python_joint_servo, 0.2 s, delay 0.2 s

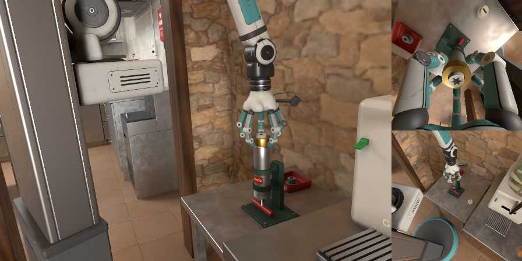R joints 24 38 121 0 21 -167, 452 -173 977, 0 0 -100, -80 60 0, 68, tips 0 -42 147, 40 -13 146, 25 34 147, -24 34 146, -40 -13 146. Torso joints 872. Base. Camera -219 -647 1224, 63 73 -25, 74 -67 -8
arm.servo_j([0.417, 0.662, 2.115, -0.002, 0.367, -2.915])
arm.gripper.move(0.068)
arm.move_thumb(0.000, -0.042, 0.147)
arm.move_index(0.040, -0.013, 0.146)
arm.move_middle(0.025, 0.034, 0.147)
arm.move_ring(-0.024, 0.034, 0.146)
arm.move_little(-0.040, -0.013, 0.146)
torso.move(0.872)
base.move(0.000, 0.000, 0.000)

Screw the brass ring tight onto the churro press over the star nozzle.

arm.servo_j([0.417, 0.662, 2.116, 0.000, 0.367, -2.906])
arm.gripper.move(0.062)
arm.move_thumb(0.000, -0.038, 0.147)
arm.move_index(0.036, -0.012, 0.146)
arm.move_middle(0.022, 0.030, 0.147)
arm.move_ring(-0.022, 0.031, 0.146)
arm.move_little(-0.036, -0.012, 0.146)
